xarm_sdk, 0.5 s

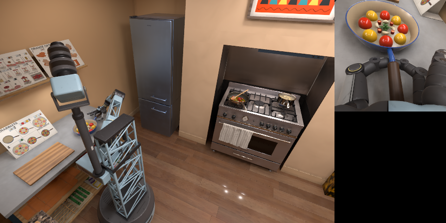R 685 -362 32, 11 82 -57, 99 -2 17, 0, tips 0 -12 158, 30 119 162, 0 7 160, -30 121 160. Base. Camera -881 619 1288, 41 -71 -57, -87 -50 0
arm.set_servo_cartesian([684.8, -362.5, 32.1, 163.6, -53.9, 102.3])
arm.set_gripper_position(0)
arm.move_thumb(0.0, -12.5, 157.9)
arm.move_index(30.3, 118.7, 162.2)
arm.move_middle(0.0, 7.4, 160.4)
arm.move_ring(-30.3, 121.2, 159.8)
base.move(0.0, 0.0, 0.0)

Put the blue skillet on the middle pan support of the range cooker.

arm.set_servo_cartesian([684.9, -364.5, 36.5, 164.0, -57.2, 100.7])
arm.move_thumb(0.0, -11.1, 156.6)
arm.move_index(30.3, 116.7, 163.5)
arm.move_middle(0.0, 3.9, 158.7)
arm.move_ring(-30.3, 111.3, 167.2)
